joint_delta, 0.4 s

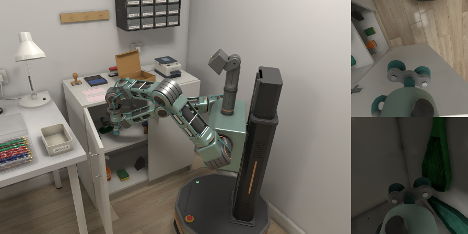R joints 89 -11 -13 33 29 -7 -59, 858 -287 517, 75 -47 -46, -40 24 -89, 40. L joints 145 6 33 84 45 -60 -3, 571 145 773, -1 -3 -100, -21 98 -3, 40. Torso joints 289. Camera 68 1277 1561, 16 -85 -50, -98 -21 4

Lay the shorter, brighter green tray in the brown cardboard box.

R433509477404502462500500 L500500500501500500500500
